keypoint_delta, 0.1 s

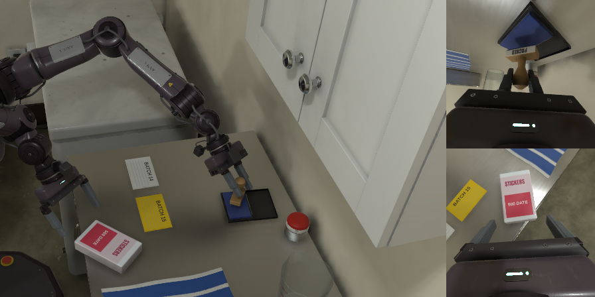R -260 1144 981, 51 80 -32, -53 0 -85, 110. L 159 1131 1107, 55 67 -50, 68 0 73, 30. Camera 1217, 6 67 74, 100 -9 0

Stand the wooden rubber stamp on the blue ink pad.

R499504496500498510512498503 L500500501496500494504500503
